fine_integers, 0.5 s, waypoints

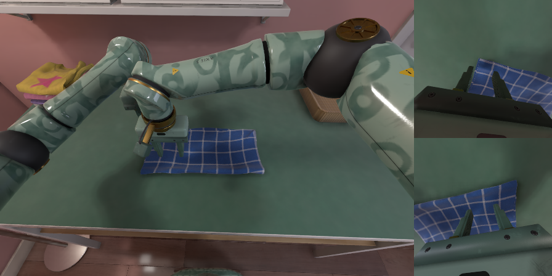R 443 100 64, 1 0 -100, 1 100 0, 47. L 563 173 58, 0 0 -100, 8 -100 0, 43. Base. Head 0 52. Camera 179 0 458, 62 0 -78, 0 -100 0
44259,9964,6397,126,31340,-27,4666,56278,17344,5811,-31362,-1286,-43,4299,0,0,0,-9,9012

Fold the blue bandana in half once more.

42673,16735,4985,109,31344,112,4366,56131,16999,5037,-31391,27,-131,4299,23,-1,0,-9,9006
